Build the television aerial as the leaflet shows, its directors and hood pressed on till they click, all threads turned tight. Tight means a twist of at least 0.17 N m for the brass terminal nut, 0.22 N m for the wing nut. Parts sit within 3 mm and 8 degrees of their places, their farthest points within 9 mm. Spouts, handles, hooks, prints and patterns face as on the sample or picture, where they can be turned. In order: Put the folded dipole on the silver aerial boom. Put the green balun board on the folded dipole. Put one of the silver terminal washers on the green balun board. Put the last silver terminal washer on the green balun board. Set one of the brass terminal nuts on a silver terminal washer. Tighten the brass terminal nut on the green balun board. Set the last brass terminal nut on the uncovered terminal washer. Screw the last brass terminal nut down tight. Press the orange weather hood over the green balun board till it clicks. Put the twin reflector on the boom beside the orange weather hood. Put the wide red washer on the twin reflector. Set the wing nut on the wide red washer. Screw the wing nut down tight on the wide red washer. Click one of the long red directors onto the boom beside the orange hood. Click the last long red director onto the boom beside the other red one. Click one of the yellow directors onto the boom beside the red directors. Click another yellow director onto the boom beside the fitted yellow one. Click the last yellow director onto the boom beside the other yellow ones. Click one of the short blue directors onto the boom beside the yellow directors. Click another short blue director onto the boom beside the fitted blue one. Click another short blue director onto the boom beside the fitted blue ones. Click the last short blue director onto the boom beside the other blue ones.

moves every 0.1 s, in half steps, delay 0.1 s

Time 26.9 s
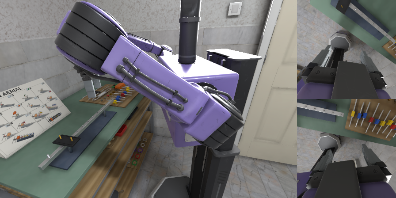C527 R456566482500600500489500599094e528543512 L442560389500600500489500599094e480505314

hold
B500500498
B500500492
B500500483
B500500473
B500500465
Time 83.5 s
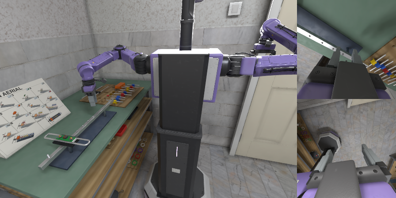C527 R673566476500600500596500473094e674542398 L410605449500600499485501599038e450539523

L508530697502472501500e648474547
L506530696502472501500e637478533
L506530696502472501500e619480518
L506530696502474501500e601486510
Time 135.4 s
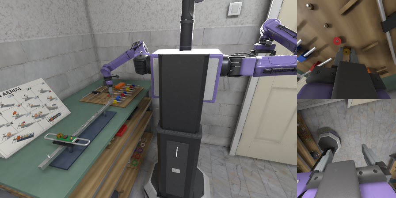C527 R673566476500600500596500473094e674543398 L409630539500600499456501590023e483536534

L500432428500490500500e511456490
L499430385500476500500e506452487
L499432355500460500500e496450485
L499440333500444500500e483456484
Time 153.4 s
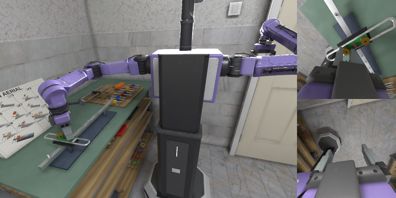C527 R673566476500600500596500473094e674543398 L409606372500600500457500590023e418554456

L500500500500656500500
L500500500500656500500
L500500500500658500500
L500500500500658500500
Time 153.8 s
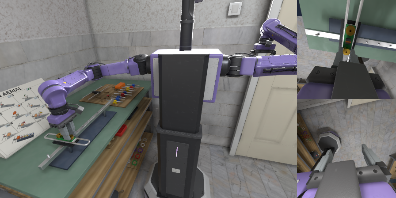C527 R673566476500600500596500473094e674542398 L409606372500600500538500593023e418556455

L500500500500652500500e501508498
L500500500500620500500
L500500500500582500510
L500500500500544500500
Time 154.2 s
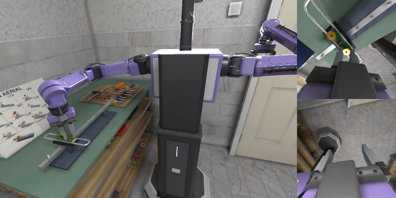C527 R673566476500600500596500473094e674542398 L409606372500600500593500538023e418557455

hold
hold
hold
hold
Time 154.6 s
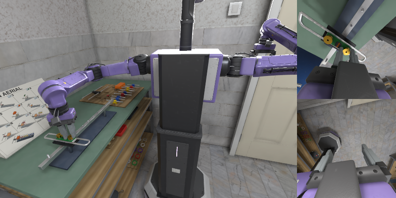C527 R673566476500600500596500473094e674543398 L409606372500600500598500519023e418557455

hold
hold
L500498500500454500500
L500498500500408500500
L500498500500368500500e500496500
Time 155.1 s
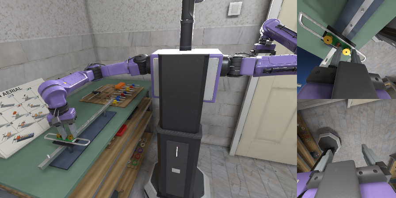C527 R673566476500600500596500473094e674543398 L409606372500600500597500522033e418557455

L500500500500350500500
L500500500500346500500
L500500500500344500500
L498500499500344500500e500496500
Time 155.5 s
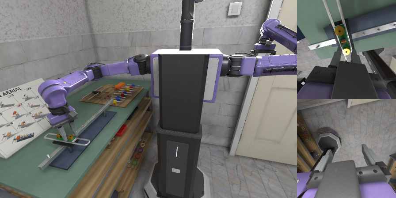C527 R673566476500600500596500473094e674542398 L409606372500600500558500582033e418556455

L500500500500342500500
L500500500500342500500
L500500500500342500500
L500500500500342500500
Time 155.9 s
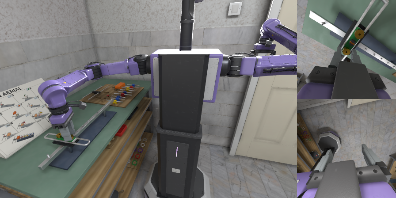C527 R673566476500600500596500473094e674542398 L409606372500600500478500598033e418555455

L500500500500344500500e500494500
L500500500500344500500
L500498500500344500500
L500500500500342500500
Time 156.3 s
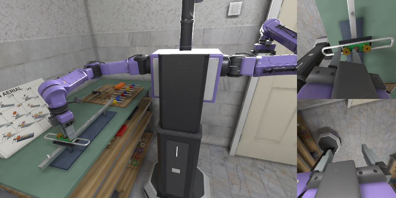C527 R673566476500600500596500473094e674542398 L409606372500600500413500549033e417554456

L500500500500342500500e501496498
L500500500500342500500
L500500500499342502500
L500500500499342502500
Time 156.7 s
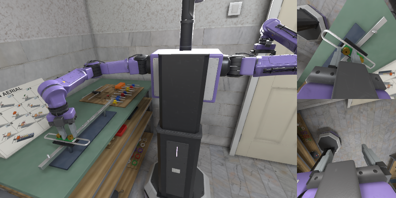C527 R673566476500600500596500473094e674542398 L409606372500600500405500468033e417553456

L500500500499350502500
L500500500500380500500e503500499
L500500500500418500500
hold
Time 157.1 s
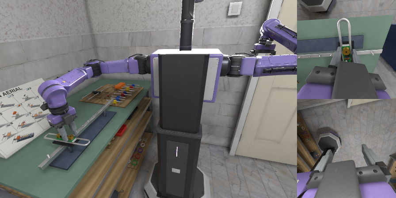C527 R673566476500600500596500473094e674542398 L409606372500600500456500410033e417551456

L500500500500480500500
hold
L500500500500498500467
hold
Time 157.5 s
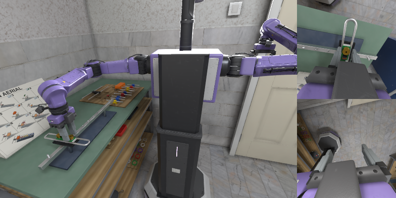C527 R673566476500600500596500473094e674542398 L409606372500600500474500403033e417552456

hold
hold
L500500500500508500500
L500500500500546500500
L500500500500592500500
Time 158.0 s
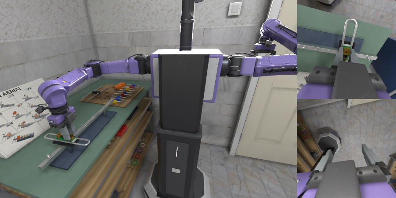C527 R673566476500600500596500473094e674542398 L409606372500600500474500403023e417552456

L500500500500630500500
L500500500500648500500
L500500500500654500500e502508496
L500500500500656500500
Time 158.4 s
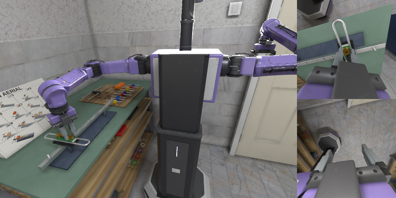C527 R673566476500600500596500473094e674542398 L409606372500600500427500432023e417552456

L500500500500656500500
L500500500500658500500
L500500500500658500500e502510501
L500500500500658500500
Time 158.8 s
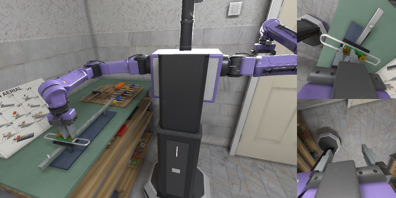C527 R673566476500600500596500473094e674542398 L409606372500600500400500508023e417553456

L500500500500658500500
L500500500500656500500
L500500500500656500500e501508498
L500500500500658500500
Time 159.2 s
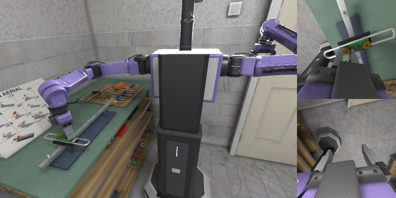C527 R673566476500600500596500473094e674542398 L409606372500600500439500579023e417554456

L500500500500658500500
L500500500500658500500e502514496
L500500500500658500500
L500500500500658500500
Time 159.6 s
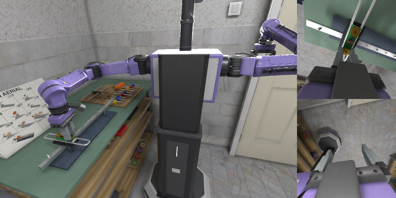C527 R673566476500600500596500473094e674543398 L409606372500600500518500598023e418555455

L500500500500658500500
L500500500500650500500
L500500500500620500500e501508498
L500500500500582500510
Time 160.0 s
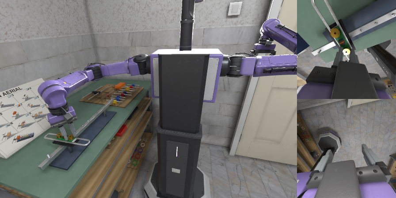C527 R673566476500600500596500473094e674542398 L409606372500600500585500553023e418556455

L500500500500544500500
hold
hold
hold
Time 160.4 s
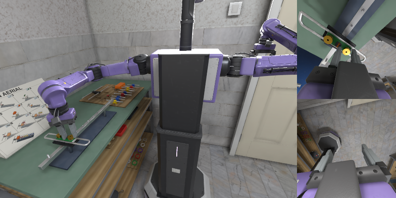C527 R673566476500600500596500473094e674543398 L409606372500600500598500520033e418557455

hold
L500498500500454500500
L500498500500408500500
L498498499500368500500e500496500
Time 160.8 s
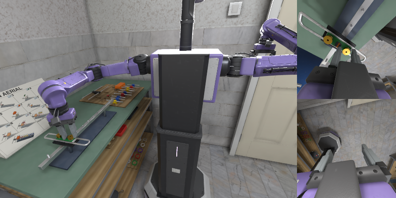C527 R673566476500600500596500473094e674543398 L409606372500600500597500522033e418557455

L500500500500350500500
L500502500500344500500
L500502500500342500500
L500500500500344500500
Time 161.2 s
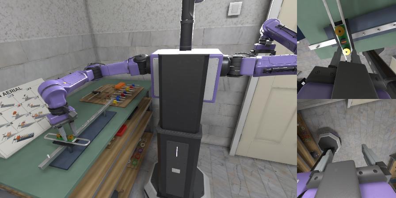C527 R673566476500600500596500473094e674543398 L409606372500600500558500582033e418556455

L499500502500344500500e500496500
L500498500500344500500
L500500500500342500500
L500500500500342500500
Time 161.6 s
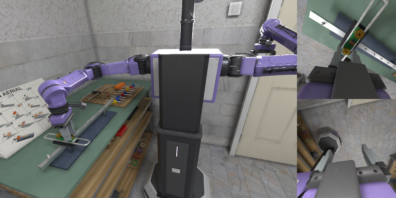C527 R673566476500600500596500473094e674542398 L409606372500600500478500598033e418555456

L500500500500342500500
L500500500500344500500e500496500
L500500500500344500500
L500500500500342500500
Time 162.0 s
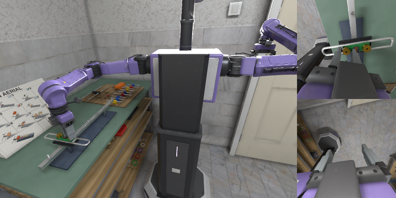C527 R673566476500600500596500473094e674542398 L409606372500600500413500549033e417553456

L500500500500342500500
L500498500500342500500
L500500500500344500500e502496501
L500500500500344500500
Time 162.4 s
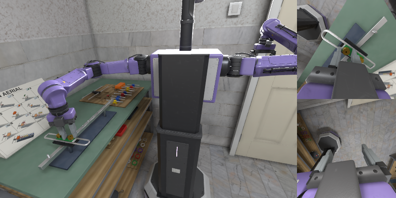C527 R673566476500600500596500473094e674543398 L409606372500600500405500468033e417552456

L500500500500350500500
L500500500499380502500
L500500500499418502500
L500500500499456502500
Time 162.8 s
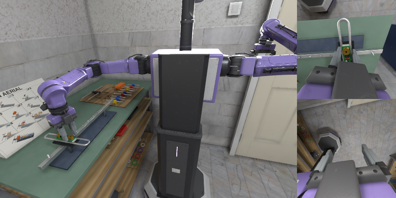C527 R673566476500600500596500473094e674542398 L409606372500600500456500410033e417551455

L500500500500480500500
hold
L500500500500498500467
hold
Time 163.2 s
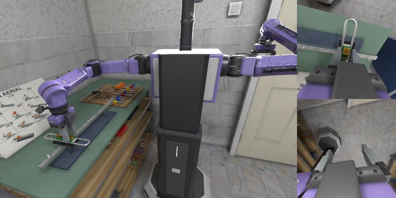C527 R673566476500600500596500473094e674542398 L409606372500600500474500403033e417551456

hold
hold
L500500500500508500500
L500500500500546500500
L500500500500592500500e503510499
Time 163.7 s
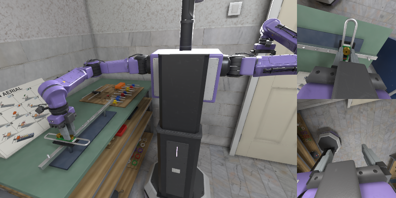C527 R673566476500600500596500473094e674542398 L409606372500600500474500403023e417551456

L500500500500630500500
L500500500500648500500
L500500500500654500500
L500500500500656500500
